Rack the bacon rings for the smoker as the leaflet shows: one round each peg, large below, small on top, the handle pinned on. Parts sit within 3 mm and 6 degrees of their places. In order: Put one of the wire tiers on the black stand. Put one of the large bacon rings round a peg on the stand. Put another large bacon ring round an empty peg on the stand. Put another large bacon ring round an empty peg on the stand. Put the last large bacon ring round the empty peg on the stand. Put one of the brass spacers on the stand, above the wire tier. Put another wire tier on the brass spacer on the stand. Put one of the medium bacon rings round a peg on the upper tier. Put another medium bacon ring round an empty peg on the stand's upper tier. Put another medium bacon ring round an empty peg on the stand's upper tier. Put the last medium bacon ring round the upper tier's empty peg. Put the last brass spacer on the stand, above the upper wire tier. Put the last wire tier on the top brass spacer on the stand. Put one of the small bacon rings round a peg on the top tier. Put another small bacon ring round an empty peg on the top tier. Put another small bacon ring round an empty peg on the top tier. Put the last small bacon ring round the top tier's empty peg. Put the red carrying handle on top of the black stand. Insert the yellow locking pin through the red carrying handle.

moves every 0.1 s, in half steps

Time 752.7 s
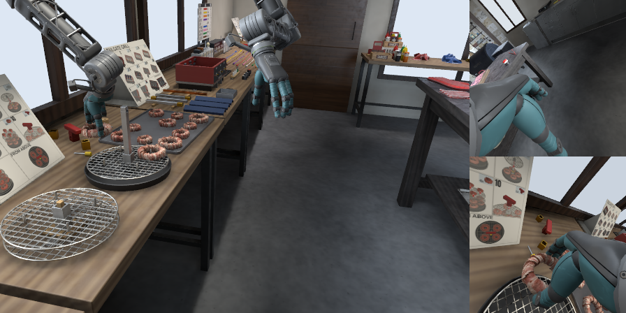C525 R402595490500600501445499584073t515503624i524590625m506593625r490543555e359485486 L526568475500600500452500588096t515512623i521394624m504394625r487393622e548528581

R550534415t501514500e571528473
R542542444e565534482
R524540470e544526491
R508526490
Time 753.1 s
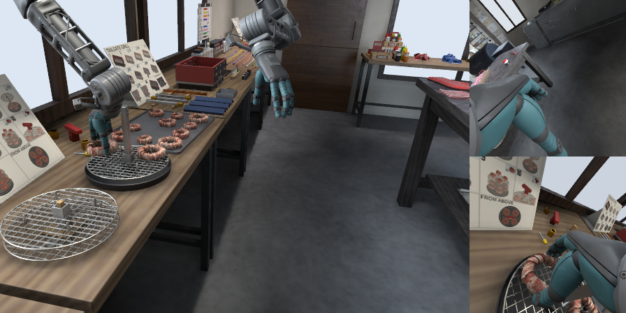C525 R410602477500600501445499584073t515503624i524590625m506593625r490543555e372491482 L526568475500600500452500588096t515512623i521394624m504394625r487393622e548528581

hold
R502500499499500498500
hold
R500502500
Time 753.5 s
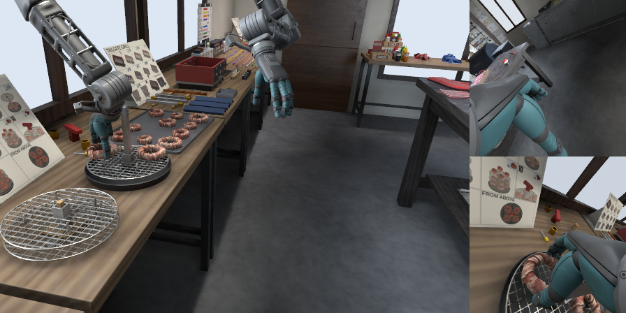C525 R410604477500600500445500584073t515503624i524590625m506593625r490543555e373491482 L526568475500600500452500588096t515512623i521394624m504394625r487393622e548528581

R500518500
R502534499
R500540500
R500534500
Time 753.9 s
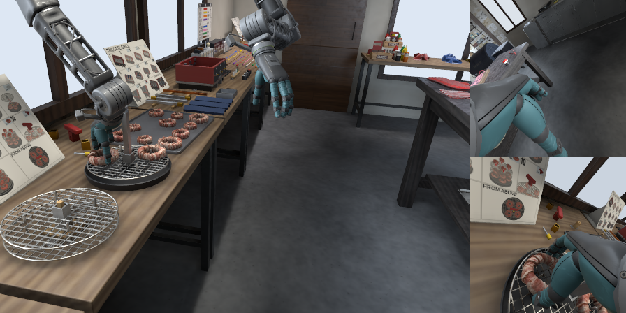C525 R411609477500600500445500584073t515503624i524590625m506593625r490543555e376495482 L526568475500600500452500588096t515512623i521394624m504394625r487393622e548528581

R499520498
hold
R500500500
hold
